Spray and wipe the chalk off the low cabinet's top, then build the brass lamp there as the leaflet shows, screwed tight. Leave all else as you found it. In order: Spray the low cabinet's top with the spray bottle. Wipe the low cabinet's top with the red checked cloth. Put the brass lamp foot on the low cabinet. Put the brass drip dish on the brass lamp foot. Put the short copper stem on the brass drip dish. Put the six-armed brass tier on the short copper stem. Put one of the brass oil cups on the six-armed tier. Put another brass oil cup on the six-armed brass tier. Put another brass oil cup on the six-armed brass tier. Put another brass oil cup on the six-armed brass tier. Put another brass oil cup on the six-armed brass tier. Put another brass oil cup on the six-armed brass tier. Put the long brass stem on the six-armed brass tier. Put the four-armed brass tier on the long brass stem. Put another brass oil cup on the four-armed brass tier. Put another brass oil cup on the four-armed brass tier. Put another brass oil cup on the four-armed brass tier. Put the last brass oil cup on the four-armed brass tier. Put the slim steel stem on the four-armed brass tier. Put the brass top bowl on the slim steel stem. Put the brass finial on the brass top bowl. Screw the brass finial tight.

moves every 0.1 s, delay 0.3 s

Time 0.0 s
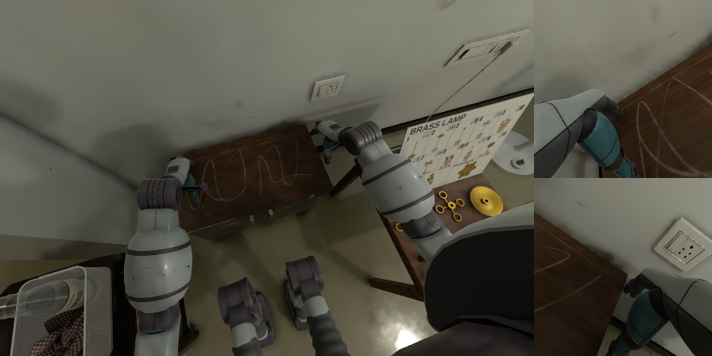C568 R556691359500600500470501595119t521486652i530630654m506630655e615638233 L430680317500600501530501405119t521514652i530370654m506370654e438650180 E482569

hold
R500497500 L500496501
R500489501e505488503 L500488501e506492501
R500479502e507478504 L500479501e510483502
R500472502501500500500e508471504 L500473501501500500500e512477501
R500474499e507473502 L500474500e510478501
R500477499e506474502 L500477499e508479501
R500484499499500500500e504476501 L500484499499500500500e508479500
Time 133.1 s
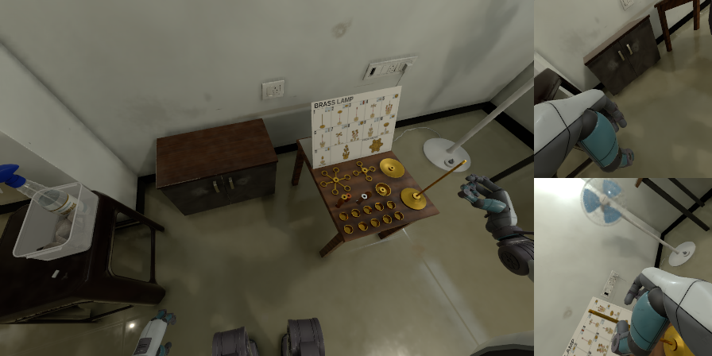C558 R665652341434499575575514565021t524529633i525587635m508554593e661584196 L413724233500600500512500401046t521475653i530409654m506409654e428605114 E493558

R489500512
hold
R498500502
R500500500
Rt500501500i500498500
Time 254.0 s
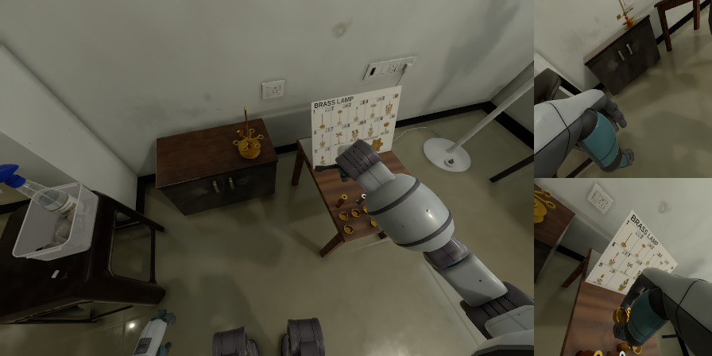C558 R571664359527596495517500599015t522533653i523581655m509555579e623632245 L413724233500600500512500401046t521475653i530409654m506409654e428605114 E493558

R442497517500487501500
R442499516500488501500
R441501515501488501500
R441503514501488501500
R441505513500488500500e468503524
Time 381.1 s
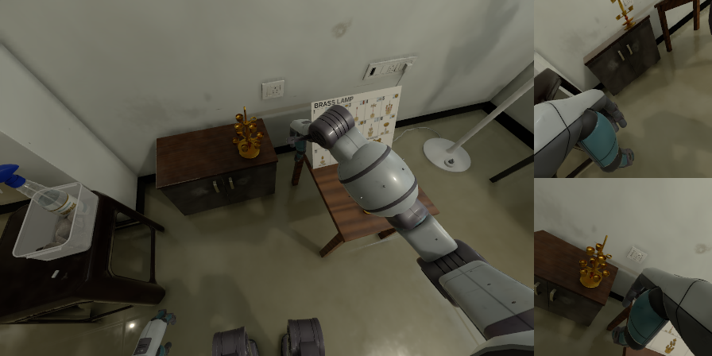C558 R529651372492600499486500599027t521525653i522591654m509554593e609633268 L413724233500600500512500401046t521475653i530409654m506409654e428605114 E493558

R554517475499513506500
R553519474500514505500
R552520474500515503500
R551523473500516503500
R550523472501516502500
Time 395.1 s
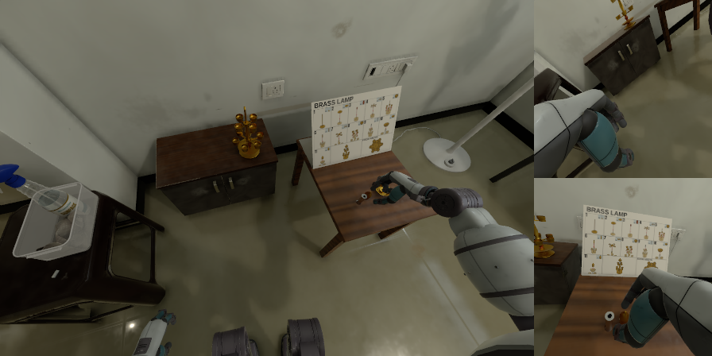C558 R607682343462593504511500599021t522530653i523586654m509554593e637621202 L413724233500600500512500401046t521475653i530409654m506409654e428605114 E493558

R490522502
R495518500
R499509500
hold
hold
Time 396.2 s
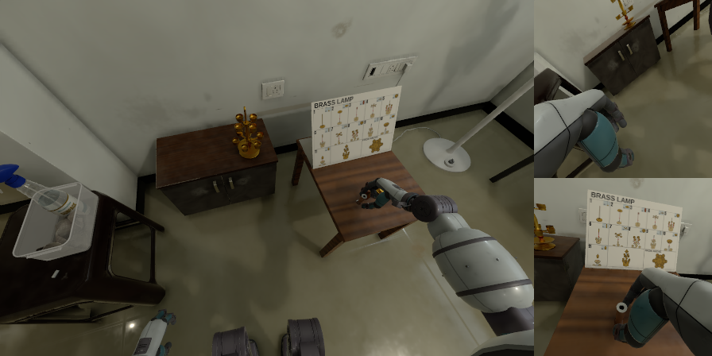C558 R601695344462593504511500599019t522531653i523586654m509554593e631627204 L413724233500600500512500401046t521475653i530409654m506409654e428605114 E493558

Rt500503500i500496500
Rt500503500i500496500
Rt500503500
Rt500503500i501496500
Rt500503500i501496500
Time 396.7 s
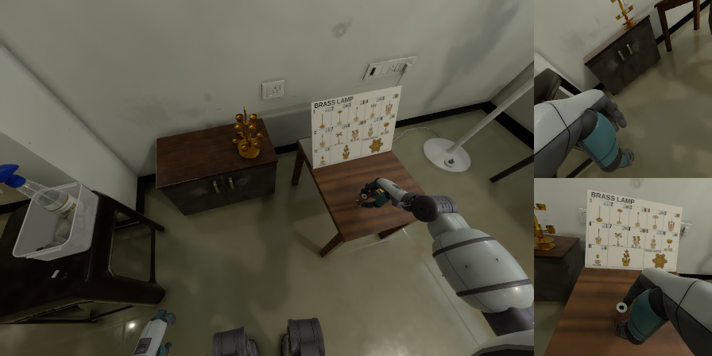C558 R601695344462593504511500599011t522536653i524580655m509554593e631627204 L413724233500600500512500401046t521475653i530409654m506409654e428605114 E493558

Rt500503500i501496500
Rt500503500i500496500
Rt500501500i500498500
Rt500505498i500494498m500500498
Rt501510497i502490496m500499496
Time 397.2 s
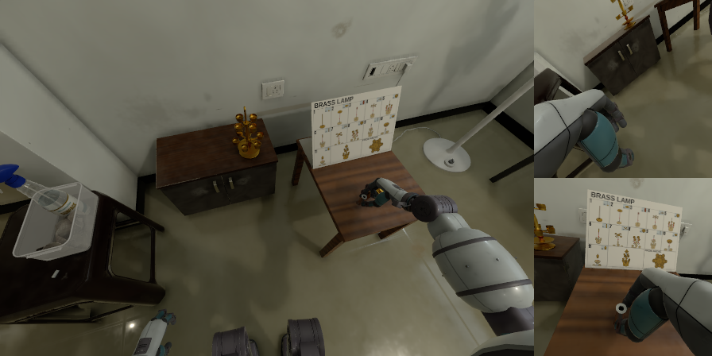C558 R601695344462593504511500599005t522540653i524575655m509554593e631627204 L413724233500600500512500401046t521475653i530409654m506409654e428605114 E493558

Rt501512496i502489496
Rt501509498i501493498m500500496
Rt500502500i500499500m500500496
Rt500502500i500498500m500500496
Rt499495502i499505502m500500506
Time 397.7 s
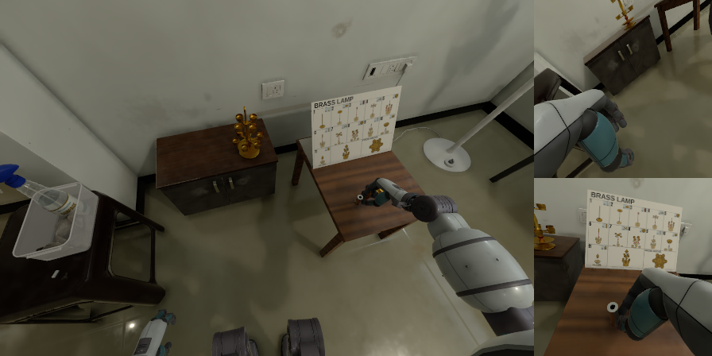C558 R601695344462593504511500599000t522548651i525565652m509554589e631627204 L413724233500600500512500401046t521475653i530409654m506409654e428605114 E493558

Rt499498502i499504502
Rt500499501m500501506
Ri500499500m500501501
Rt500496500i499504500
Rt500488500i499512500
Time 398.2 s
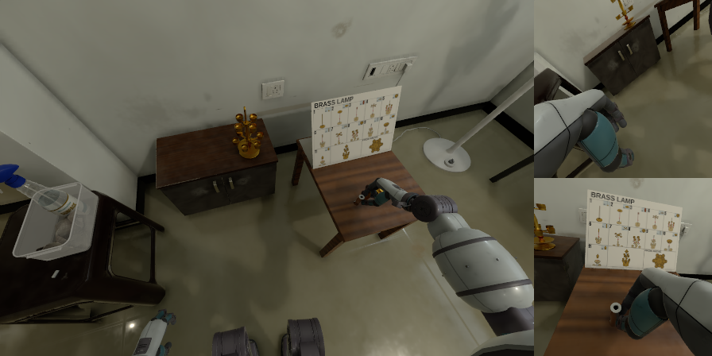C558 R601695344462593504511500599000t521545653i524570654m509554592e631627204 L413724233500600500512500401046t521475653i530409654m506409654e428605114 E493558

Rt500485501i498516501m500500501
hold
Ri499506500
hold
Rt500499500
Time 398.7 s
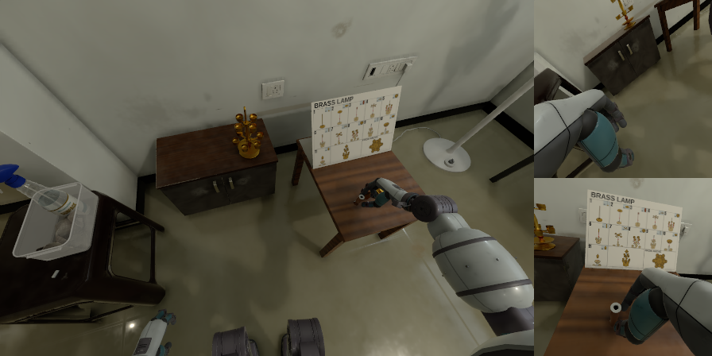C558 R601695344462593504511500599014t521534653i523582655m509555593e631627204 L413724233500600500512500401046t521475653i530409654m506409654e428605114 E493558

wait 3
R498500500
R497500500
R495500500
R495499500
R495499501
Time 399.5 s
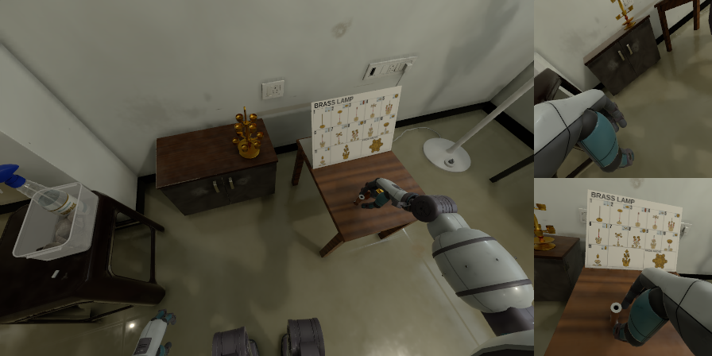C558 R600695344462593504511500599019t521531653i523586655m509555593e631627204 L413724233500600500512500401046t521475653i530409654m506409654e428605114 E493558

R496499501
hold
hold
hold
R498500500
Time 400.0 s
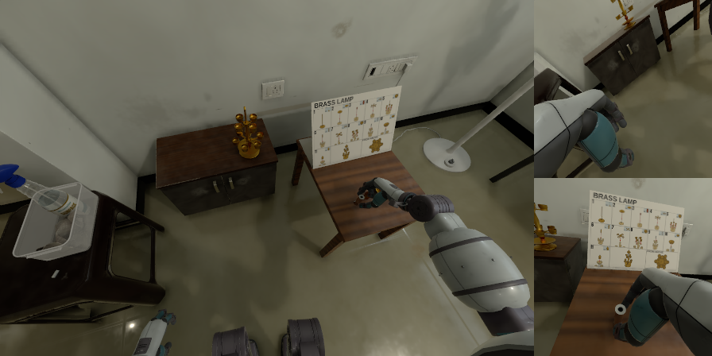C558 R598694344462593504511500599019t521531653i523586655m509555593e630628204 L413724233500600500512500401046t521475653i530409654m506409654e428605114 E493558

R496499500
hold
hold
hold
Rt500503500i500499500
Rt500506500i500496500
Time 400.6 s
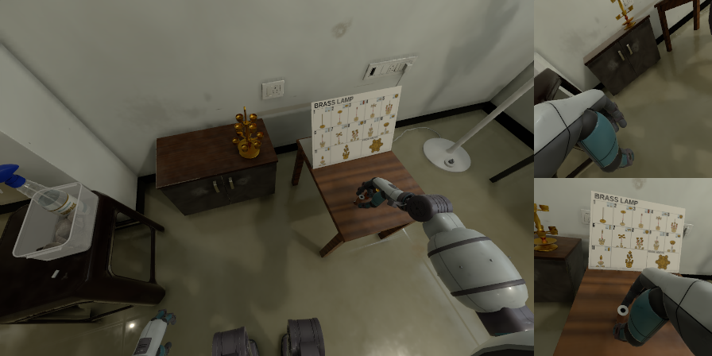C558 R597694344462593504511500599019t521531653i523586655m509555593e630628204 L413724233500600500512500401046t521475653i530409654m506409654e428605114 E493558

hold
Rt500505500i501495500
Rt500505500i501495500
Rt500505500
Rt500505500i500496500
Rt500505500i500496500
Rt500502500i500496500
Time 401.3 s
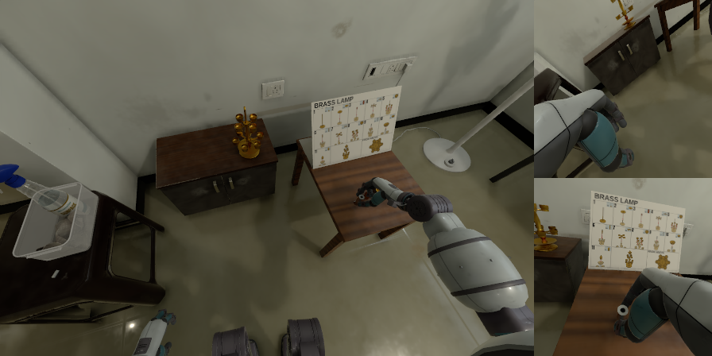C558 R597694344462593504511500599010t522538654i523580655m509555593e630628204 L413724233500600500512500401046t521475653i530409654m506409654e428605114 E493558

Rt500503499i500497499m500500499
Rt500508497i501493497m500500497
Rt501513495i502489496m500499496
Rm500499496
Ri502489497m500500496
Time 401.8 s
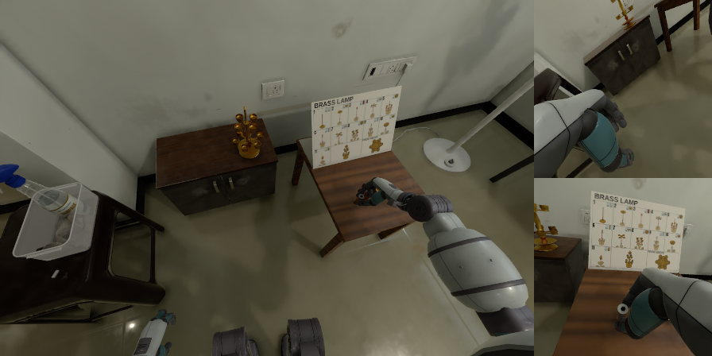C558 R597694344462593504511500599004t521541654i524576655m509555593e630628204 L413724233500600500512500401046t521475653i530409654m506409654e428605114 E493558

Rt503511497m500500496
Rm500500496
Rt503508498i501491497m500500496
Rt502505499i500495498m500500496
Rt502503499i500496499m500500496
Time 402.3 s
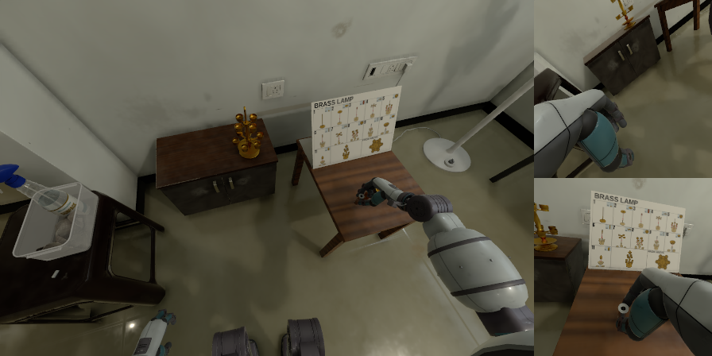C558 R597694344462593504511500599001t520544652i524576654m509554587e630628204 L413724233500600500512500401046t521475653i530409654m506409654e428605114 E493558

Rm500501497
Rt502504499
hold
hold
hold
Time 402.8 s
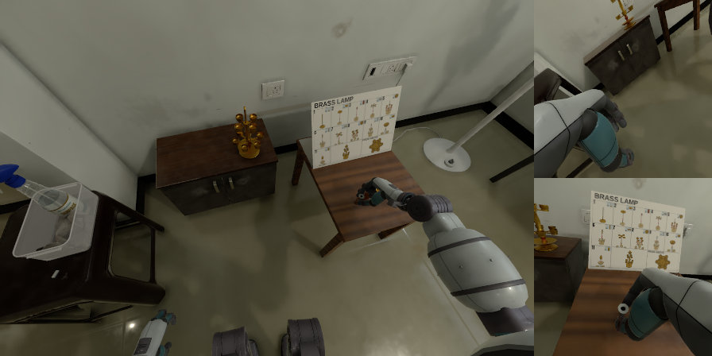C558 R597694344462593504511500599003t521542653i524576654m509554581e630628204 L413724233500600500512500401046t521475653i530409654m506409654e428605114 E493558

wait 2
Rt502506499i501495499
hold
Rm500500499
Ri501494498
Rt502507498i501493498m500501499
hold
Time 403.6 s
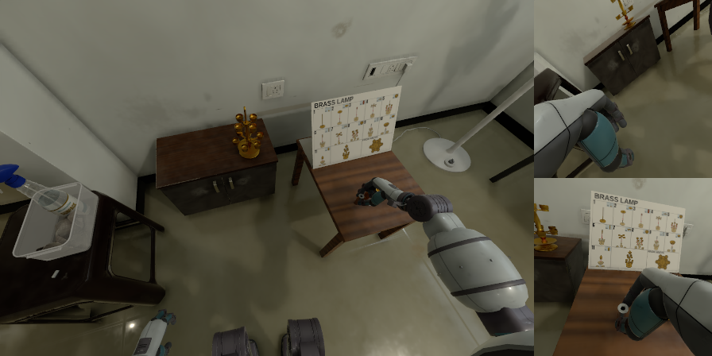C558 R597694344462593504511500599003t522543653i524576655m509555580e630628204 L413724233500600500512500401046t521475653i530409654m506409654e428605114 E493558

hold
R500497500t501507498
R500494500
R500492500
R500492500
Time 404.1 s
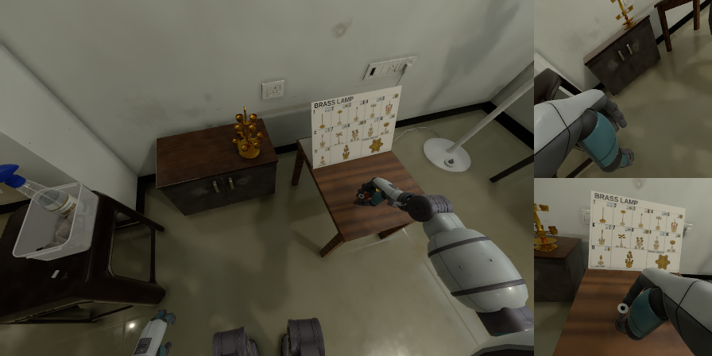C558 R597694344462593504511500599003t522543653i524576654m509556579e630628204 L413724233500600500512500401046t521475653i530409654m506409654e428605114 E493558

hold
Rt502508498i501491498
Rt502510497i501490497
Rt502511497i501489497
Rt502512497i501488497
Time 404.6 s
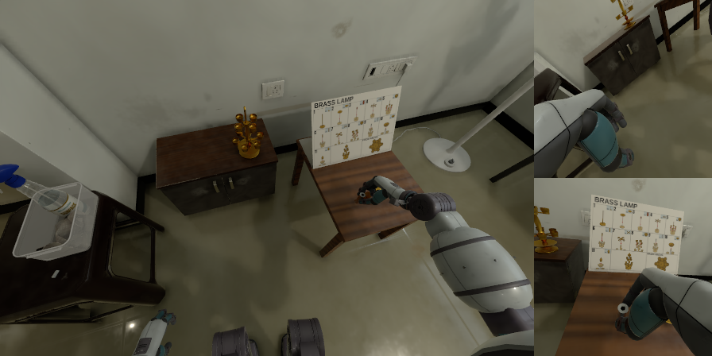C558 R597691344462593504511500599003t522543653i524576655m509556579e630627204 L413724233500600500512500401046t521475653i530409654m506409654e428605114 E493558

hold
Ri502488496
R500494500
R500483499
R496470502
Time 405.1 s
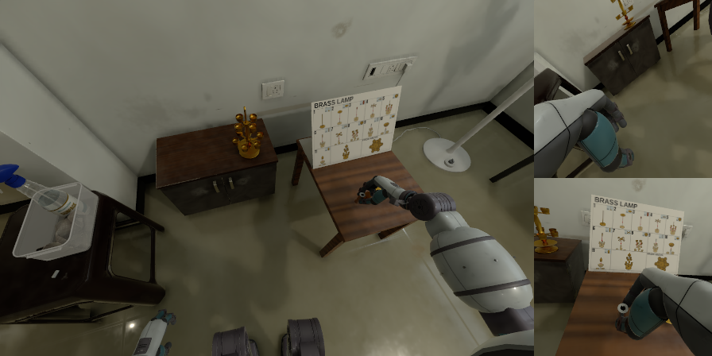C558 R597691344462593504511500599002t521543653i524576655m509556579e630627204 L413724233500600500512500401046t521475653i530409654m506409654e428605114 E493558

R488461507500499500500
R476459514
R464463521500498500500
R456468525500497500500
R453470527500497500500
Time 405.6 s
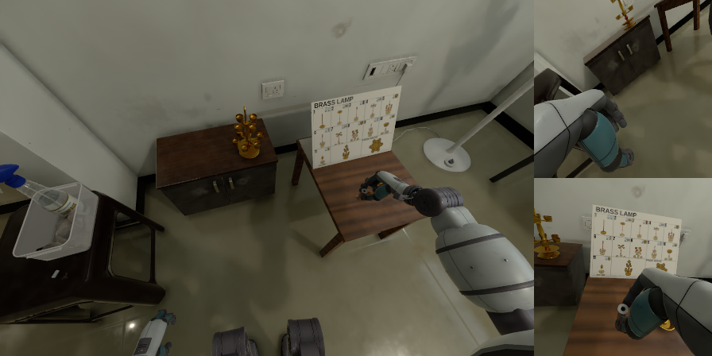C558 R595681345462593504511500599002t521543653i524575654m509556579e632626204 L413724233500600500512500401046t521475653i530409654m506409654e428605114 E493558

R453471526500497500500
R453472526
R454472527500497501500
R453473528500497501500
R454473529500497500500e475511549
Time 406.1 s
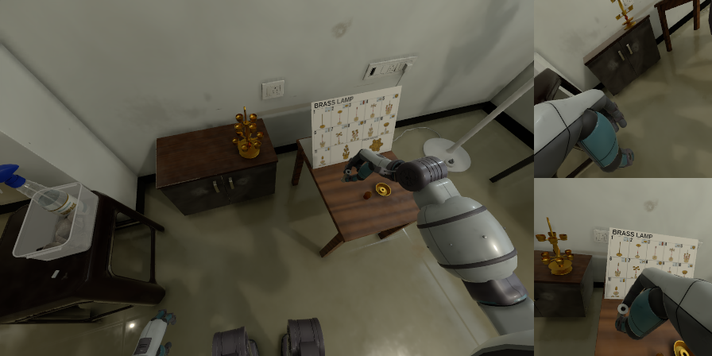C558 R574665357463593503507500600002t521543653i524575654m509556579e628631221 L413724233500600500512500401046t521475653i530409654m506409654e428605114 E493558

R454474530500498500500
R454475531500498500500
R454476532500497500500
R455477533
R455477534501497501500t504512496
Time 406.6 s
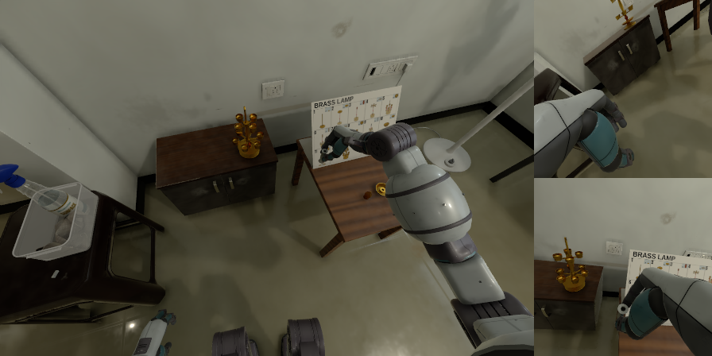C558 R551651371462593500502500600002t521543653i524575654m509556579e617636245 L413724233500600500512500401046t521475653i530409654m506409654e428605114 E493558

R455478534
R456479535501498500500
R456479536500498500500
R456480537500497500500
R456480537501497500500
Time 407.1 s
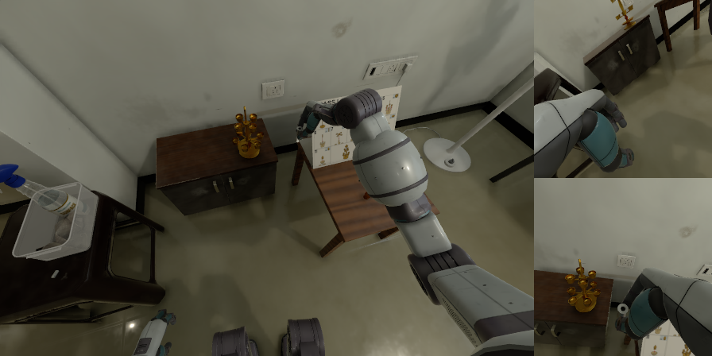C558 R529640388462592499498500600002t522543653i524575654m509556579e602636270 L413724233500600500512500401046t521475653i530409654m506409654e428605114 E493558

R456481537501498500500
R455482536501498500500
R454485535
R459489530501499500500
R467493522
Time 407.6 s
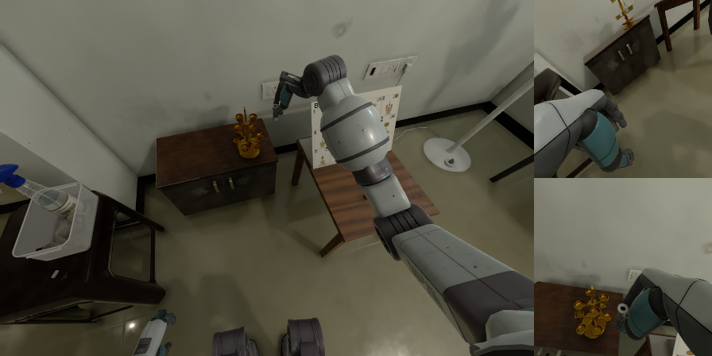C558 R507630406462593497493501600002t522543653i524575654m509556579e583629293 L413724233500600500512500401046t521475653i530409654m506409654e428605114 E493558

R480497513
hold
R499501501
hold
hold
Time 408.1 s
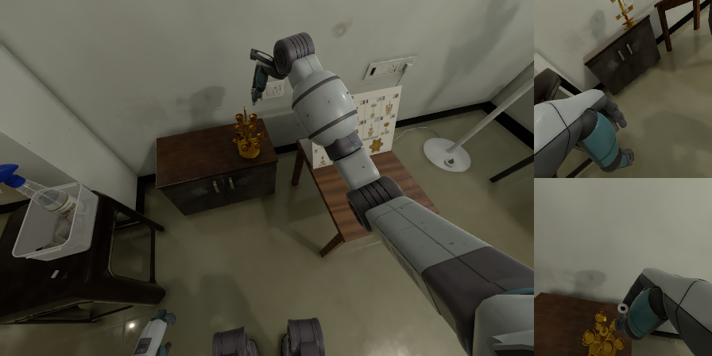C558 R489625420463593496491501600002t522543653i524575654m509556579e567622307 L414724233500600500512500401046t521475653i530409654m506409654e428605114 E493558

hold
R492501500500500501500
R483502499501500501500
R477504499501500501500e496497502
R479506499501500501500e505494504
R489509500501500501500e507496503
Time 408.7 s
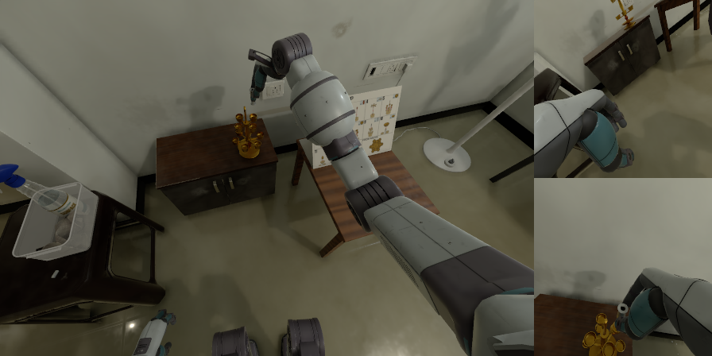C558 R487626420462593497492500600002t522543653i524575654m509556579e566622307 L413724233500600500512500401046t521475653i530409654m506409654e428605114 E493558

R495511499
R500510500
R500508500t502512497
R500505500
hold
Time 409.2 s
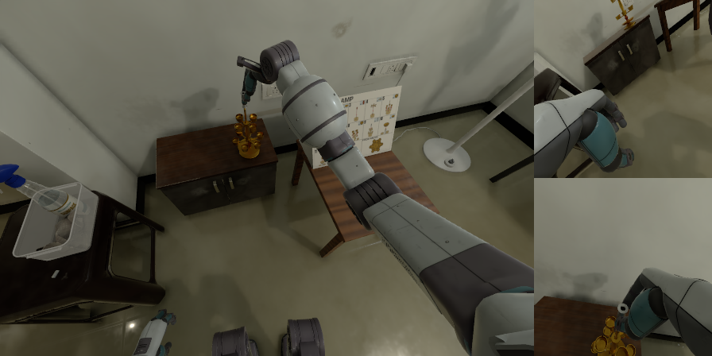C558 R479630420461592498491499600002t522543653i524575654m509556579e566621307 L413724233500600500512500401046t521475653i530409654m506409654e428605114 E493558

R500500500
hold
hold
R500508500
R500518500
R500530500
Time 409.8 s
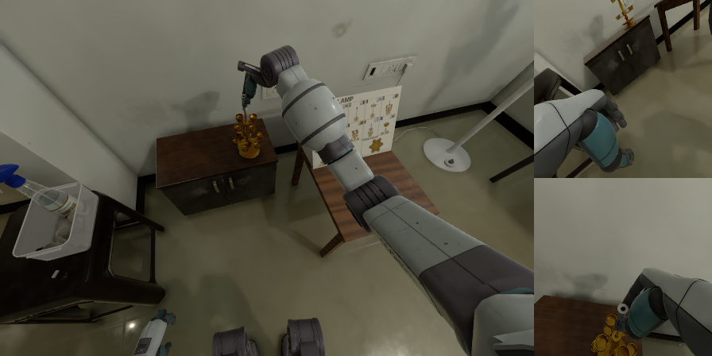C558 R479632420461592498491498600002t522543653i524575654m509556579e566622306 L413724233500600500512500401046t521475653i530409654m506409654e428605114 E493558

R500535500
R500532500
R500523500
R500515500
R500511500
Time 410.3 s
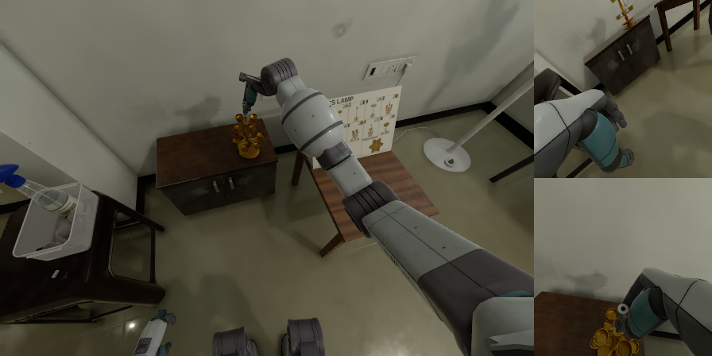C558 R479642420461592498491499600003t522543653i524575654m509556579e566625303 L413724233500600500512500401046t521475653i530409654m506409654e428605114 E493558

R500506500
hold
hold
Rt501506498i501494498
Rt500499500i500499500
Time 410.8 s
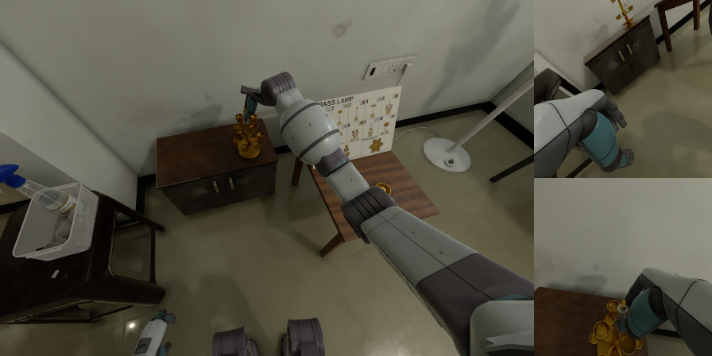C558 R479650420461592498491498600002t522543653i524575654m509556579e565627301 L413724233500600500512500401046t521475653i530409654m506409654e428605114 E493558

Ri500501500
R500501500
Rt500499500i500501500
Ri500501500
Rt500495500i499505500m500500501
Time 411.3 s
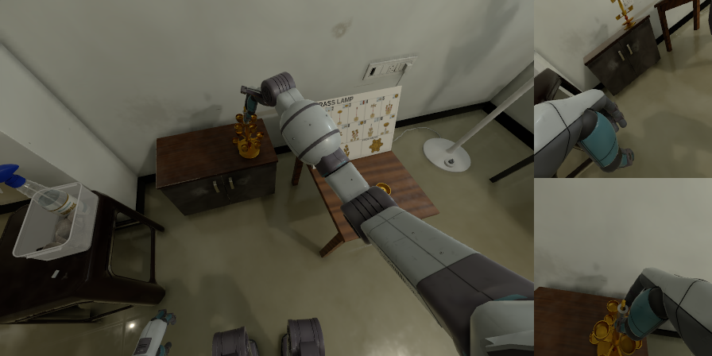C558 R479650420461592498491498600005t522541653i524577655m509556579e565627301 L413724233500600500512500401046t521475653i530409654m506409654e428605114 E493558

Rt500490500i499509500m500501504
Rt500492500i499507500m500497507
Ri500503500m500500507
Rm499500507
Ri500499500m499500507
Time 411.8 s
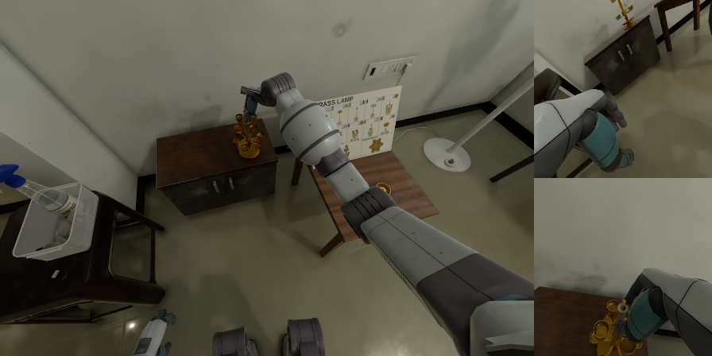C558 R479650420461592498491498600015t522535653i523583655m509556581e565627301 L413724233500600500512500401046t521475653i530409654m506409654e428605114 E493558

R504496501
R512489501
R526483501
R541482498m500500501e532496498
R551487491499501501500t500496500i499503500
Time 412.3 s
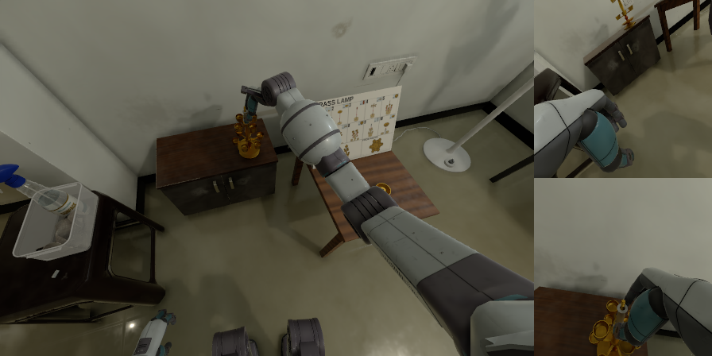C558 R480649420461592498491498600017t522532653i523585655m508554592e566627301 L414724233500600500512500401046t521475653i530409654m506409654e428605114 E493558

R553494479499502502500t500493500i499507500
R549501467498502502500t500490500i499510500
R546505461498502502500t500489500i499511500
R543507459498502502500t500488500i499511500
R542510457498503503500t500488500i499511500
